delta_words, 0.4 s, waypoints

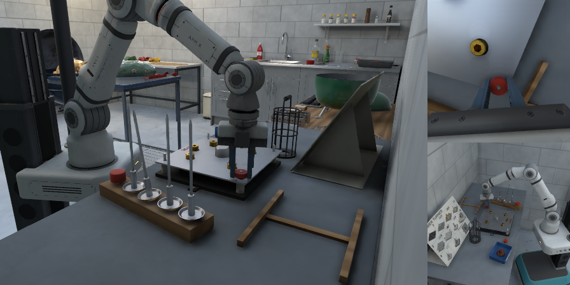R 69 305 696, 0 100 0, 99 0 -11, 29. Base. Camera 356, 0 31 95, 100 -1 0

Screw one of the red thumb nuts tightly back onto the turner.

R right 1 near 1 cw 57 close 29 B501500500
